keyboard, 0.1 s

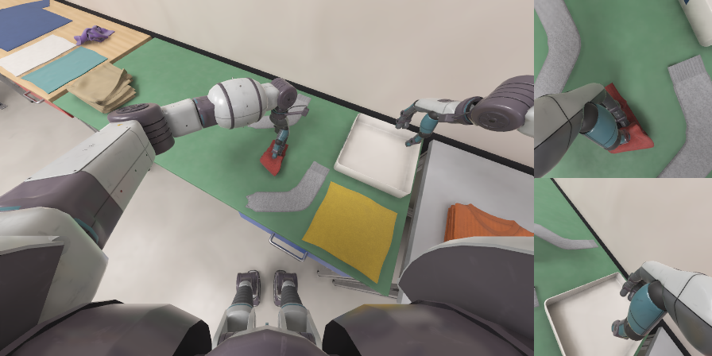R 481 487 423, 0 100 1, -1 -1 100, 55, tips 21 20 153, 30 96 155, 6 96 154. L 38 666 457, -28 63 -72, -23 -77 -59, 6, tips 21 -45 153, 30 -70 154, 5 -72 154. Base. Head 0 63. Camera 1514, 0 89 45, 100 0 0

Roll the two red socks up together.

L> d1 x2
